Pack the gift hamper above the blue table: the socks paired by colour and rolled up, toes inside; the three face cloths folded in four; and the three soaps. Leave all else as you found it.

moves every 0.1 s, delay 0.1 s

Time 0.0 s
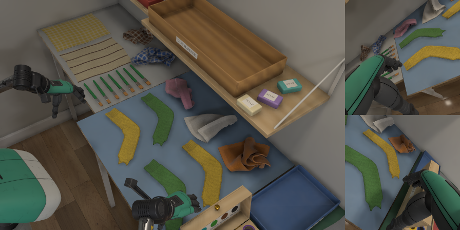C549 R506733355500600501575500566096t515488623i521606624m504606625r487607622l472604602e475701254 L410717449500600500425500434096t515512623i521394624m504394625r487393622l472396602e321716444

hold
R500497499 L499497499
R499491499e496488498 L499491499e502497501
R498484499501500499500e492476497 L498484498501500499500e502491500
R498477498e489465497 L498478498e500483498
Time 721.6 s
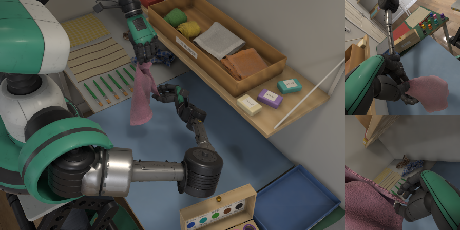C549 R489717466411529536538500592014t515534623i521562625m504563625r487561621l473564609e519669351 L477672463501600500448501586000t519456623i521441626m504445624r488448621l472445609e386634503

Rt500496501i500501500m500501500r500503500l500502500
Rt500496501m500501500r500499500l500499500
Rt500506499i500498500m500498500r500496500l500496500
Rt500501500i500499500m500499500r500499500l500499500
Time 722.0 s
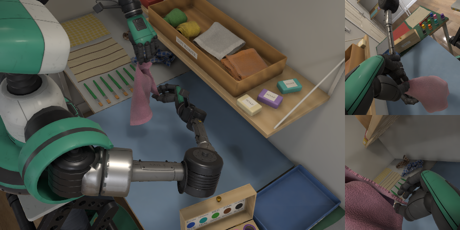C549 R489717466411529536538500592015t515532624i521562625m504563625r487560621l473562609e519669351 L477672463501600500448501586000t519456623i521441626m504445624r488448621l472445609e386634503

Rt500502500r501498500l500498500
Rt500507498i500497499m500498499r500498500l500498500
Rt501514496i500493498m500496499
hold
Rr500499500l500499500
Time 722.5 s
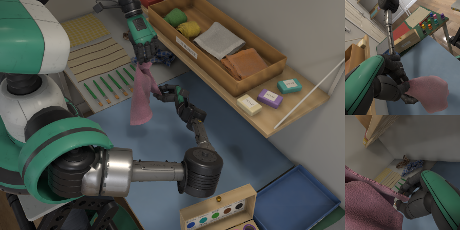C549 R489717466411529536538500592002t516542622i521558624m504559624r487558621l473560609e519669351 L477672463501600500448501586000t519456623i521441626m504445624r488448621l472445609e386634503

Rt501507498i499495499m500498500r500498500l500498500
hold
Rl500498500
Rt501508497i500494498m500498499r500498500l500498500
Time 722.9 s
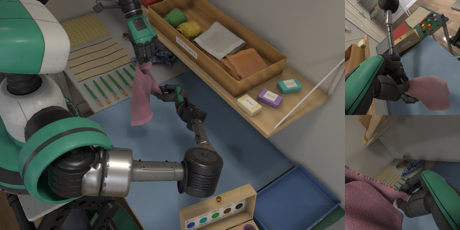C549 R489717466411529536538500592000t516542622i520558625m504558624r487556621l473558609e519669351 L477672463501600500448501586000t519456623i521441626m504445624r488448621l472445609e386634503

Ri500493498
hold
Rm500498500
Rt501509497
hold
Ri500493498r500499500l500499500
Rm500498499
Rt501510496
R500499498500501499500i499492497l500499500 L498500499
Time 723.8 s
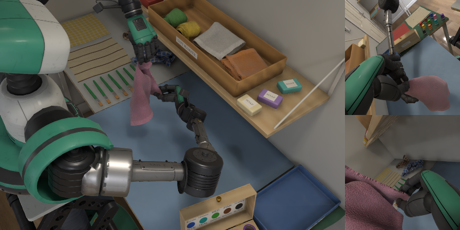C549 R489717466411529536538500592000t516543622i521557625m504556624r487553621l473555609e519669351 L477672463501600500448501586000t519456623i521441626m504445624r488448621l472445609e386634503

R500499495501502497500 L496501498500502499500
R501498491503505494500 L492501497500504497500
R500498488504507493500 L489502496501506495500
R501497486504509492500 L487504495501507495500
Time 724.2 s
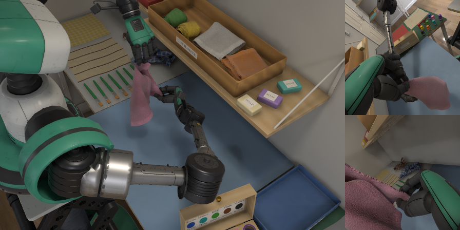C549 R490717464415533542543495590000t515543622i521558625m504556624r487553621l473555609e520669347 L474672462504600500452502588000t519456623i521441626m504445624r488448621l472445609e384635503

R501496485504509491500 L487505495500507495500
R502496485503509490500 L488505495500507494500
R502496486502509490500 L488506495500507494500
R503495486501509490500 L488507496501508494500
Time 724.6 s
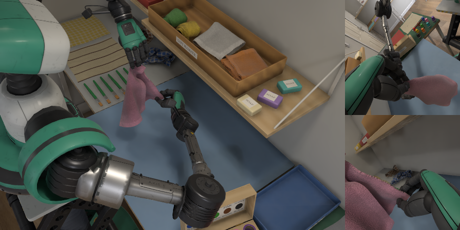C549 R491716458429543555554483583000t515543622i521558625m504556624r487553621l473555609e518674331 L469675460514599500462505593000t519456622i521441626m504445624r488448621l472445609e376639503

R503495485500508489500 L488508496501508494500
R503495485499508489500 L489508495500508494500
R503495486498507489500 L490508495500508494500
R504495486496506489500 L491509495500509494500
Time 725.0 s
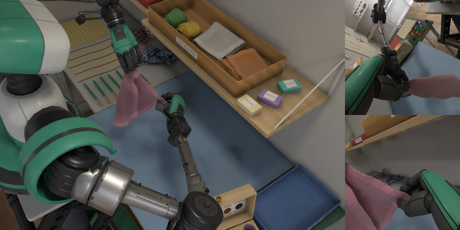C549 R493714452444554562560475576000t515543622i521558625m504556624r487553621l473555609e516675322 L465679458522597499474507596000t519456622i521441626m504445624r488448621l472445609e371642502

R503495486495505489500 L491510495501509493500
R504495486494505489500 L492511495501508493500
R504495486493504489500 L492512495501508494500
R504494487492503490500 L493512496500508494500
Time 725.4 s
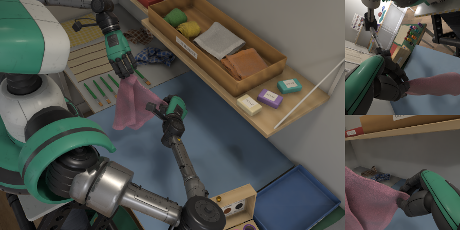C549 R495713447456566561561472574000t515543622i521558625m504556624r487553621l473555609e516670318 L462683456531595498485507599000t519456622i521441626m504445624r488448621l472445609e367644502

R504494488491501490500 L494512495500508494500
R504494489491500490500 L496512495500508494500t498489496
R504495489490500490500 L496512495501508494500
R504495489490499490500e504474502 L497512495501507494500
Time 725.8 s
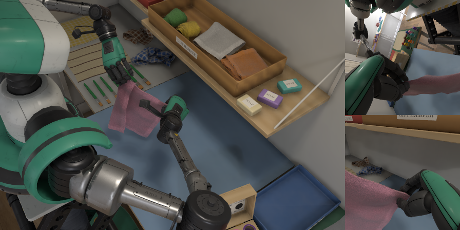C549 R498711441470580552558473577000t515543622i520558625m504556624r487553621l473555609e519658317 L460688453540592494499507600000t519456623i521441626m504445624r488448621l472445609e364646501

R504495489490498491500 L497512495501507494500t498489495i499511496l500501500
R503495490489497491500 L498512495500507494500
R503495490489497491500 L499512495500507494500
R504495491489496492500 L499512495501507495500
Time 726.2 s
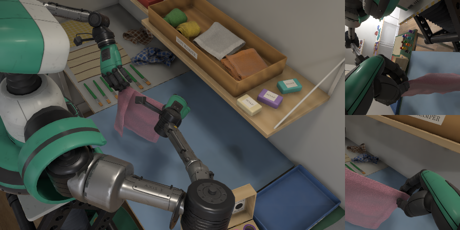C549 R500709436480590538552477582000t515543622i520558625m504556624r487553621l473555609e520648318 L460694451547588490510506599000t519456622i521441626m504445624r488448621l472446609e363648500

R504495491489495493500 L500512494501506495500
R504495491489495493500 L501512494500506495500
R504496491490495492500e499478507 L501512495500506495500
R504496492490494492500e499478507 L501511495501506495500e503499502
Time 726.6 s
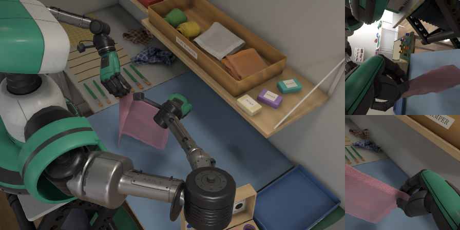C549 R502708431488597523544485589000t516543622i520558625m504556624r487553621l473555609e520639320 L460699449552584486520504598000t519456622i521441626m504445624r488448621l472446609e363649501

R503496492490493493500 L502511495501506495500
R503495493489493494500 L503510495501506495500
R503496492489493494500 L502512494500506496500
R503496494491494494500 L503510495500505496500
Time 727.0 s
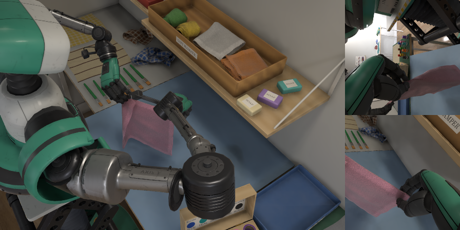C549 R504706427496600507533495594000t516543622i520557625m504556624r487553621l473555609e519632322 L461704446556581482528501596000t519456622i521441626m504445624r488448621l472446609e366649501

R503498495493495496500 L502507496500504497500
R502498497495497497500 L501504498
R501499498
hold
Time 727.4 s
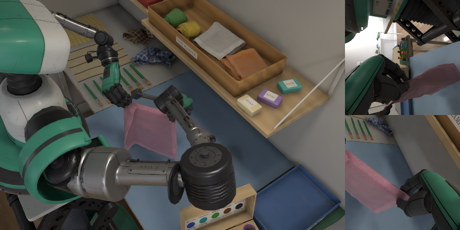C549 R504705426501600500529500596000t516543622i520557625m504556624r487553621l473555609e519629324 L462706445558579480532501595000t519456622i521441626m504445624r488448621l472446609e368650502

hold
hold
L500500500
hold
